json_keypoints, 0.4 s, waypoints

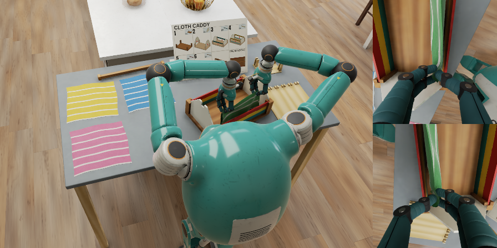R 380 -295 1018, 1 1 -100, 96 27 1, 0, tips 0 -5 142, 12 9 147, -12 9 147. L 326 -103 1015, 0 -1 -100, -96 -27 0, 0, tips 0 8 144, 12 -4 146, -12 -4 145. Base. Camera -543 409 2090, 60 -23 -77, -30 -95 5
{"right": {"points": [379.3, -296.1, 1138.1, 370.8, -297.6, 1017.9, 390.1, -292.2, 1018.2], "thumb": [0.0, -4.7, 142.3], "index": [11.5, 9.3, 147.2], "middle": [-11.5, 9.3, 147.3]}, "left": {"points": [326.3, -102.6, 1134.7, 316.3, -106.2, 1014.8, 335.6, -100.8, 1014.7], "thumb": [0.0, 8.1, 144.2], "index": [11.5, -3.7, 146.1], "middle": [-11.5, -3.8, 145.0]}, "base": [0.0, 0.0, 0.000]}

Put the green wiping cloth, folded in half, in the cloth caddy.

{"right": {"points": [380.6, -295.2, 1111.2, 372.2, -296.7, 991.1, 391.5, -291.4, 991.3], "thumb": [0.0, 10.6, 134.2], "index": [11.5, -10.0, 137.7], "middle": [-11.5, -10.2, 137.7]}, "left": {"points": [329.2, -101.8, 1108.5, 318.5, -104.9, 988.6, 337.7, -99.5, 988.4], "thumb": [0.0, -11.8, 133.2], "index": [11.5, 13.1, 137.0], "middle": [-11.5, 10.4, 137.6]}, "base": [0.0, 0.1, 0.000]}
